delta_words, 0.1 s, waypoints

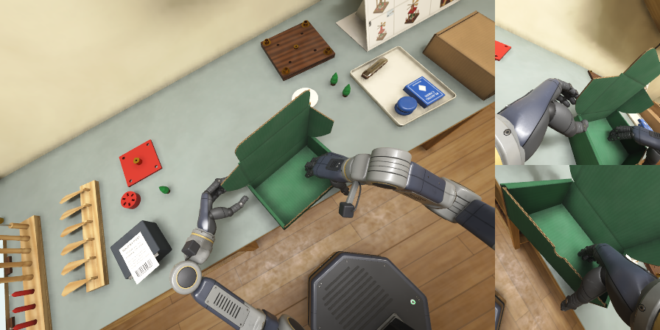R 116 659 183, 12 99 -6, -81 13 57, 96, tips 15 -12 123, 21 105 124, 5 104 126, -12 106 122, -28 104 102. L -131 570 149, 79 33 52, 54 4 -84, 44, tips 15 -17 124, 21 -76 125, 4 -75 125, -13 -76 122, -27 -78 109. Base. Camera 1484, -17 92 35, 98 18 0

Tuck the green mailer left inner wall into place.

R right 5 down 19 near 1 tipnear 3 cw 1 tipright 4t500500500i500501500m494501503r500500500l500500500 L left 3 up 20 near 18 tipnear 2 ccw 6 tipleft 5 close 7t501493499i500503500m500502499r500500500l500501500 B500500500
